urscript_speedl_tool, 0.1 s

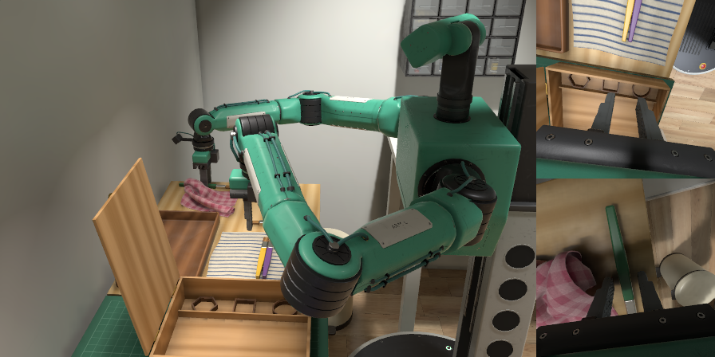R -218 775 1555, 0 100 0, 14 0 99, 33. L -33 594 984, 0 100 0, 100 0 -9, 30. Base. Camera 1575, -1 44 90, 100 2 0

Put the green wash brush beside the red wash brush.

speedl(in_tool([0.000, 0.000, 0.000, 0.00, 0.00, 0.00]), a=5) # right
rq_move(178) # right
speedl(in_tool([0.000, 0.000, 0.000, 0.00, 0.00, 0.00]), a=5) # left
rq_move(186) # left
set_base([0.000, 0.000, 0.00])
